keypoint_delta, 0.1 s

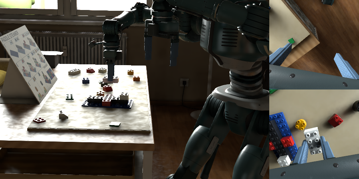R -89 429 1824, 0 100 0, 10 0 100, 30. L 87 265 1394, 0 100 0, 61 0 -79, 110. Base. Camera 520, 1 25 97, 100 -2 0

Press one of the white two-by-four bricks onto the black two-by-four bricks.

R504495444503500529497500469 L500500500500501500500501500 B500500500
